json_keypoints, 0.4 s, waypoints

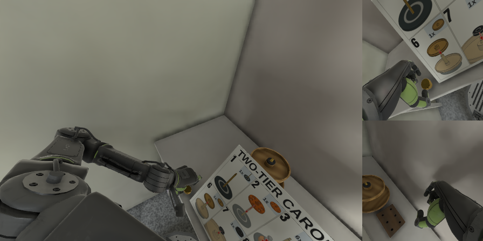R 420 -351 303, 5 20 -98, 98 -18 1, 26, tips 16 19 106, 17 75 108, 6 44 74, -10 40 66, -22 39 59. L 300 121 34, 0 0 -100, -86 50 0, 27, tips 16 -18 106, 16 -76 107, 7 -44 74, -10 -40 66, -21 -39 60. Base. Camera 93 38 641, 63 34 -70, 48 -88 0
{"right": {"points": [414.2, -374.9, 420.9, 397.3, -347.1, 303.2, 442.6, -355.2, 303.7], "thumb": [16.2, 18.5, 106.2], "index": [16.6, 75.4, 108.1], "middle": [6.3, 43.8, 74.3], "ring": [-9.7, 40.4, 66.2], "little": [-21.7, 38.9, 59.3]}, "left": {"points": [299.6, 120.3, 154.3, 279.5, 132.4, 34.3, 320.2, 108.7, 34.4], "thumb": [16.2, -17.9, 106.2], "index": [16.2, -76.0, 107.4], "middle": [6.6, -43.8, 74.0], "ring": [-9.7, -40.3, 66.0], "little": [-21.4, -38.7, 60.0]}, "base": [0.0, 0.0, 0.000]}

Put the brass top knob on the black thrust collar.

{"right": {"points": [414.3, -375.1, 420.8, 397.6, -347.1, 303.1, 442.6, -355.3, 303.6], "thumb": [16.2, 17.9, 106.6], "index": [16.3, 75.8, 108.1], "middle": [6.3, 43.8, 74.4], "ring": [-9.7, 40.5, 66.3], "little": [-21.6, 38.9, 59.3]}, "left": {"points": [299.4, 120.2, 132.9, 282.6, 130.3, 12.9, 316.6, 110.5, 12.9], "thumb": [16.6, -22.9, 106.2], "index": [16.7, -68.8, 107.4], "middle": [6.6, -43.9, 74.1], "ring": [-9.8, -40.4, 66.1], "little": [-21.1, -38.6, 60.0]}}
